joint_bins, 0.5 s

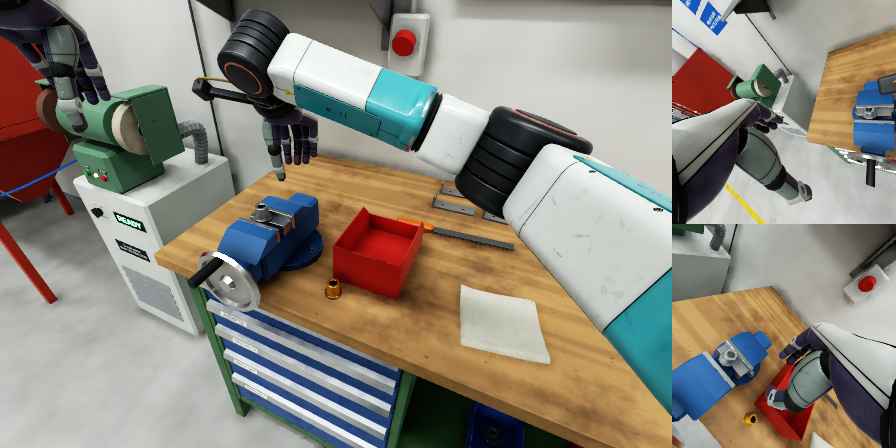R joints 85 24 -70 79 -136 99 -106, 654 -120 1185, -1 0 -100, 87 -49 -1, 46, tips 15 17 122, 21 79 123, 4 78 123, -12 78 120, -28 80 107. L joints 85 24 -44 83 47 -105 37, 625 130 1321, 0 0 -100, -100 0 0, 93, tips 15 10 122, 21 -103 119, 4 -105 123, -13 -106 119, -28 -101 98. Torso joints 521. Camera 115 -29 1446, 76 -26 -59, -32 -95 0

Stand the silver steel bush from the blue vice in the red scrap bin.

128 63 102 15 119 96 155 119 128 131 128 128 128 128 128 127 128 128 128 128 128 128 128 128 128 128 128 128 128 128 255 128 128 128 128 128 128 128 128 128 128 128 128 128 128 128 128
